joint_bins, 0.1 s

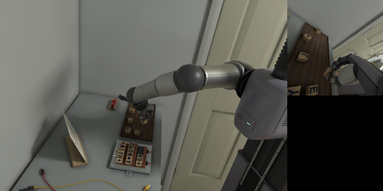R joints 100 -24 -49 100 35 -55 110, 350 -342 876, -5 -3 -100, -86 -50 6, 21, tips 13 23 105, 19 56 105, 5 56 105, -9 36 47. Torso joints 823. Base. Camera 681 500 1495, -30 -82 -48, -95 27 14

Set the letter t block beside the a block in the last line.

132 131 138 121 123 118 149 19 128 128 128 128 128 128 128 128 128 128 128 128 128 128 128 128
